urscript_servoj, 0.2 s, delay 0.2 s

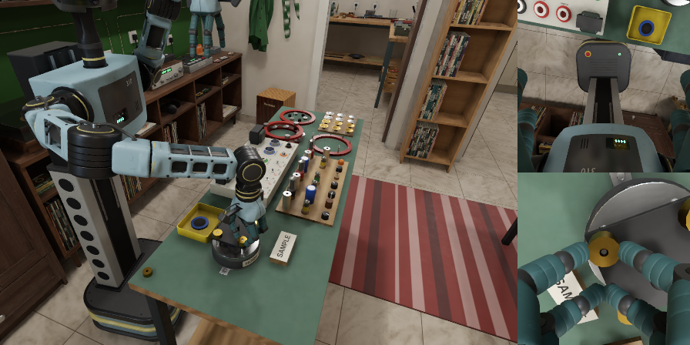R joints 99 37 -112 68 -77 77 59, 581 -263 103, 0 0 -100, -86 50 0, 18, tips 19 -17 130, 19 17 131, -19 6 127, -19 -6 127. L joints 154 -6 -128 47 -18 111 -46, 412 0 510, 0 0 -100, 0 -100 0, 112, tips 19 66 131, 19 -66 131, -19 -66 131, -19 66 131. Torso joints 674. Base. Camera 702 -811 680, -14 82 -56, 98 19 3
servoj([1.7247, 0.6445, -1.9594, 1.1932, -1.3443, 1.3440, 1.0262]) # right
rq_move(214) # right
set_thumb([0.019, -0.017, 0.130]) # right
set_index([0.019, 0.017, 0.131]) # right
set_middle([-0.019, 0.006, 0.127]) # right
set_ring([-0.019, -0.006, 0.127]) # right
servoj([2.6841, -0.1084, -2.2255, 0.8127, -0.3208, 1.9405, -0.8050]) # left
rq_move(0) # left
set_thumb([0.019, 0.066, 0.131]) # left
set_index([0.019, -0.066, 0.131]) # left
set_middle([-0.019, -0.066, 0.131]) # left
set_ring([-0.019, 0.066, 0.131]) # left
set_torso([0.674])
set_base([0.000, 0.000, 0.0000])

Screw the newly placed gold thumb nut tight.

servoj([1.7267, 0.6288, -1.9732, 1.1617, -1.3377, 1.3398, 1.3321]) # right
rq_move(250) # right
set_thumb([0.019, -0.001, 0.124]) # right
set_index([0.019, -0.007, 0.119]) # right
set_middle([-0.019, -0.009, 0.119]) # right
set_ring([-0.019, 0.009, 0.120]) # right
servoj([2.6847, -0.1076, -2.2255, 0.8139, -0.3208, 1.9401, -0.8049]) # left
set_base([0.000, 0.000, 0.0003])
